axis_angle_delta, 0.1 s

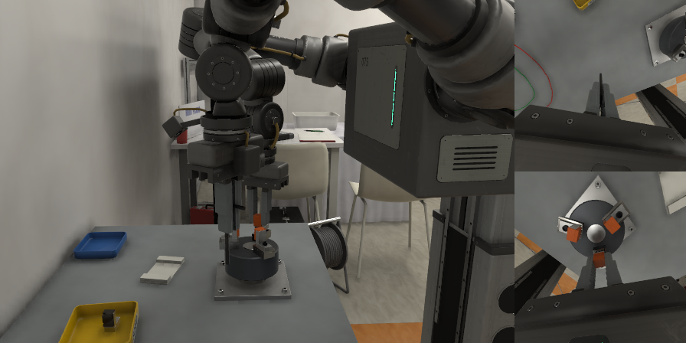R 337 -89 132, 0 0 -100, 82 -58 0, 17. L 420 190 231, 0 0 -100, -70 -71 0, 4. Base. Camera 460 784 457, -13 -96 -25, -99 13 0

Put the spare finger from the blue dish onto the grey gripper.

right position: 0.1 0.0 -0.5; gripper: 0.0
left position: 0.0 0.0 0.0; gripper: 0.0
base: 0.0 0.0 0.0
